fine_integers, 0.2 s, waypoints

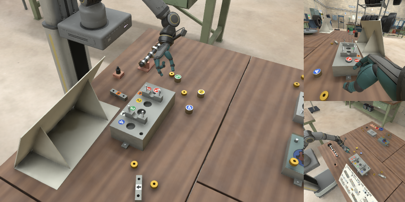R 563 -184 952, 55 -29 -79, -47 -88 0, 29, tips 13 10 104, 13 68 105, 5 37 62. Base. Camera 907 -983 1635, -33 63 -70, 89 46 0
56332,-18389,95210,27444,-6856,9501,2942,1279,1027,10437,1278,6795,10497,537,3664,6195,0,0,0

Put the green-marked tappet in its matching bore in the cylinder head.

56192,-10362,91231,28874,-4399,8891,3028,1296,960,10437,1285,6851,10476,539,3665,6206,28,89,2
